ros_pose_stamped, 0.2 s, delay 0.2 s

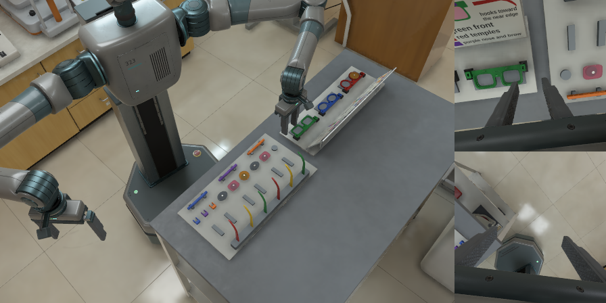R 503 -468 266, 0 0 -100, -64 -77 0, 128. L 474 357 66, 0 1 -100, 17 -99 -1, 46. Base. Camera 1179 -359 1316, -50 30 -81, 59 80 -7
right_pose: {position: {x: 0.5028, y: -0.4680, z: 0.2662}, orientation: {x: -0.940, y: 0.342, z: 0.001, w: 0.002}}
right_gripper: {position: 0.1280}
left_pose: {position: {x: 0.4736, y: 0.3572, z: 0.0663}, orientation: {x: -0.996, y: -0.085, z: -0.002, w: 0.004}}
left_gripper: {position: 0.0456}
base: {forward: 0.0000, left: 0.0000, turn_left: 0.000}

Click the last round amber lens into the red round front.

right_pose: {position: {x: 0.5027, y: -0.4681, z: 0.2661}, orientation: {x: -0.940, y: 0.342, z: 0.001, w: 0.003}}
left_pose: {position: {x: 0.4899, y: 0.2359, z: 0.0660}, orientation: {x: -0.996, y: -0.084, z: -0.001, w: 0.000}}
